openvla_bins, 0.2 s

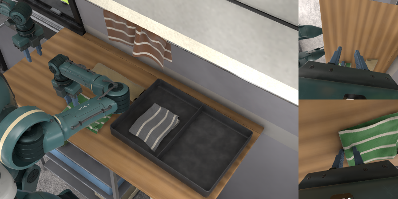R -306 14 1632, 10 68 73, 83 35 -44, 28. L -451 -173 1598, 0 63 78, 68 -57 46, 40. Base. Camera 1290, 0 -63 -78

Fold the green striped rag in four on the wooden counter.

129 128 128 126 131 125 46 128 128 128 128 128 128 93 128 128 128
